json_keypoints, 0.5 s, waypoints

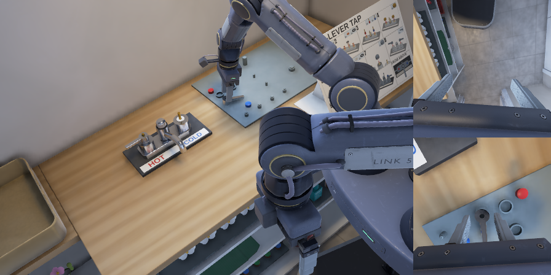R 252 -638 50, 15 -1 -99, -9 -100 0, 44. L 427 127 382, 0 0 -100, 0 100 0, 110. Base. Camera 591 428 974, -15 -69 -71, -93 35 -14
{"right": {"points": [233.9, -636.2, 168.1, 254.9, -605.7, 49.6, 249.0, -669.8, 49.5]}, "left": {"points": [427.1, 126.8, 502.0, 426.9, 191.9, 382.0, 426.9, 61.9, 381.9]}, "base": [0.0, 0.0, 0.000]}

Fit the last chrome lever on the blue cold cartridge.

{"right": {"points": [237.4, -635.9, 151.9, 257.4, -616.2, 33.3, 253.7, -658.4, 33.3]}, "left": {"points": [427.0, 126.5, 502.0, 426.9, 191.6, 382.1, 426.9, 61.6, 382.0]}}
